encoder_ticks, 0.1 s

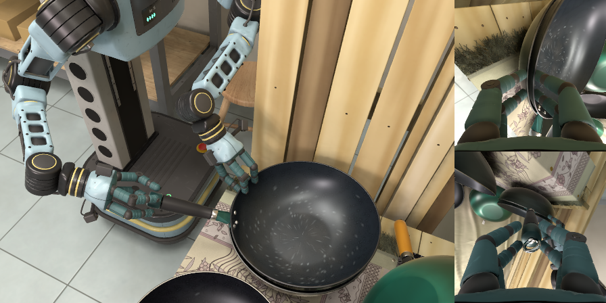R joints -48 -2 50 128 102 -63 168, 299 -371 152, 88 36 -32, -47 80 -37, 25, tips 18 -21 131, 19 21 131, -19 20 131, -19 -21 131. L joints 66 -19 -102 70 -152 77 86, 448 -207 99, 64 -12 -76, 72 -24 65, 5, tips 18 9 130, 19 -12 131, -19 -11 131, -19 10 130. Torso joints 451. Camera 659 -741 860, -29 60 -75, 90 44 0
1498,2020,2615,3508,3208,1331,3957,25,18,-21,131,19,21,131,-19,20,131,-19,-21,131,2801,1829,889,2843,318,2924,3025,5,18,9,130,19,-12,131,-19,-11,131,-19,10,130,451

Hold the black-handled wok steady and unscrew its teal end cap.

1496,2016,2615,3511,3208,1331,3951,15,18,-16,131,19,16,131,-19,16,131,-19,-16,131,2802,1831,888,2849,314,2926,3029,0,18,-2,125,19,9,122,-20,8,121,-19,-13,116,451
